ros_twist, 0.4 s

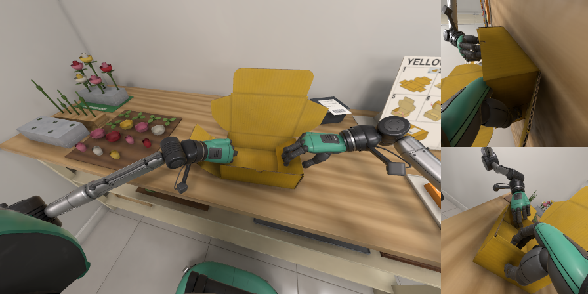R 471 -121 895, -3 39 -92, -6 92 39, 31, tips 15 25 124, 24 71 125, 6 71 125, -10 41 62, -22 39 56. L 495 103 871, 78 2 -63, -3 100 1, 0, tips 15 -41 125, 25 -53 126, 7 -54 125, -11 -43 56, -22 -42 51. Base. Camera 145 20 1274, 66 19 -72, 24 -97 -4

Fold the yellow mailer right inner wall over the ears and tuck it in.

right_twist: {linear: {x: 0.001, y: -0.003, z: -0.005}, angular: {x: 0.00, y: 0.00, z: 0.00}}
right_gripper: {position: 0.013}
right_thumb: {thumb_x: 0.000, thumb_y: 0.000, thumb_z: 0.000}
right_index: {index_x: -0.002, index_y: -0.005, index_z: 0.001}
right_middle: {middle_x: 0.000, middle_y: -0.005, middle_z: -0.001}
right_ring: {ring_x: 0.000, ring_y: 0.000, ring_z: 0.000}
right_little: {little_x: 0.000, little_y: 0.000, little_z: 0.000}
left_twist: {linear: {x: -0.001, y: -0.001, z: -0.001}, angular: {x: 0.00, y: 0.00, z: 0.00}}
left_gripper: {position: 0.000}
left_thumb: {thumb_x: 0.000, thumb_y: 0.000, thumb_z: 0.000}
left_index: {index_x: 0.000, index_y: 0.000, index_z: 0.000}
left_middle: {middle_x: 0.000, middle_y: 0.000, middle_z: 0.000}
left_ring: {ring_x: 0.000, ring_y: 0.000, ring_z: 0.000}
left_little: {little_x: 0.000, little_y: 0.000, little_z: 0.000}
cmd_vel: {linear: {x: 0.000, y: 0.000}, angular: {z: 0.000}}
